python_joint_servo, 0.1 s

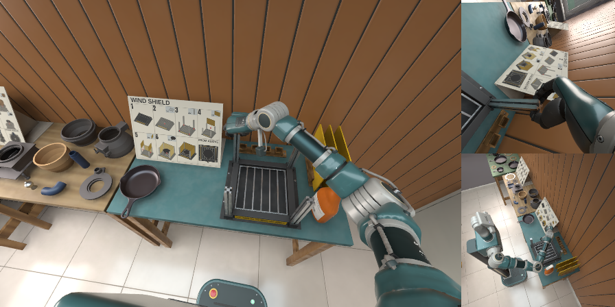R joints 55 21 -61 82 63 -52 -53, 632 69 1022, 49 2 -87, -2 100 1, 21, tips 15 29 124, 24 65 125, 6 66 125, -10 43 56, -22 42 51. Torso joints 845. Base. Camera 129 10 1558, 60 10 -79, 17 -99 0
arm.servo_j([0.956, 0.367, -1.063, 1.432, 1.097, -0.906, -0.925])
arm.gripper.move(0.021)
arm.move_thumb(0.015, 0.029, 0.124)
arm.move_index(0.024, 0.065, 0.125)
arm.move_middle(0.006, 0.066, 0.125)
arm.move_ring(-0.010, 0.043, 0.056)
arm.move_little(-0.022, 0.042, 0.051)
torso.move(0.845)
base.move(0.000, 0.000, 0.000)

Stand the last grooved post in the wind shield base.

arm.servo_j([0.955, 0.367, -1.063, 1.430, 1.097, -0.905, -0.927])
arm.gripper.move(0.025)
arm.move_thumb(0.015, 0.027, 0.124)
arm.move_index(0.024, 0.067, 0.125)
arm.move_middle(0.006, 0.067, 0.125)
